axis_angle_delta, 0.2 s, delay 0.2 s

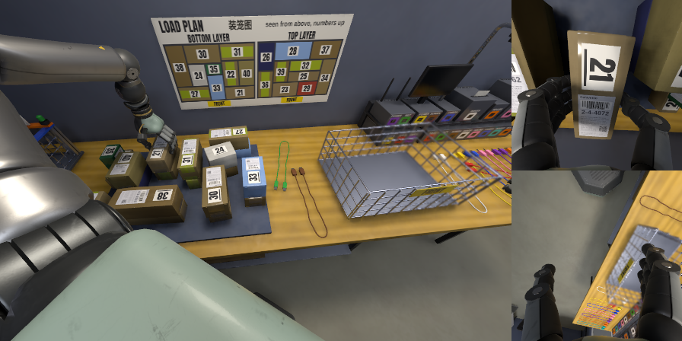R 439 -305 394, 0 0 -100, 48 88 0, 126, tips 0 -75 145, 23 74 147, 0 74 147, -23 74 147. L 422 631 131, 0 0 -100, -55 83 0, 63, tips 0 40 145, 23 -41 147, 0 -41 147, -23 -41 147. Base. Head 29 49. Camera 122 40 615, 58 32 -75, 48 -88 0

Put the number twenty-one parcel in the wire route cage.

right position: 0.0 0.0 0.0; rotation: 0.99 -0.15 -0.04 0.1
left position: -0.9 -1.7 7.3; rotation: 0.00 -0.02 -1.00 13.3; gripper: 4.8; thumb: 0.0 -1.4 -0.3; index: 0.0 1.0 -0.1; middle: 0.0 1.0 -0.1; ring: 0.0 1.0 -0.1
base: 0.0 0.0 0.0
